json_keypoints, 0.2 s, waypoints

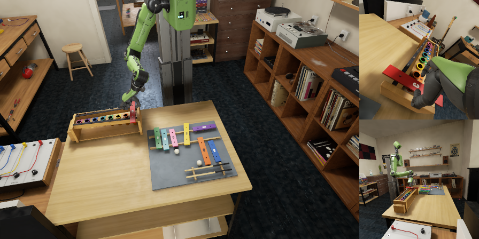R 399 -440 147, 7 7 -100, -16 -98 -8, 25, tips 16 19 106, 16 75 107, 6 43 74, -10 40 66. Base. Camera 1458 -466 981, -70 22 -68, 32 95 -3
{"arm": {"points": [390.8, -448.7, 266.1, 402.5, -418.2, 148.5, 395.4, -462.5, 144.9], "thumb": [16.4, 19.1, 106.3], "index": [16.4, 74.7, 107.2], "middle": [6.4, 43.5, 73.7], "ring": [-9.8, 40.4, 65.8]}, "base": [0.0, 0.0, 0.000]}

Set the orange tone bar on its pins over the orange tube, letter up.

{"arm": {"points": [391.9, -445.7, 291.3, 403.8, -417.8, 173.0, 396.0, -462.0, 170.4], "thumb": [16.3, 19.1, 106.3], "middle": [6.4, 43.3, 73.6], "ring": [-9.7, 40.4, 66.0]}, "base": [-0.1, 0.0, 0.000]}
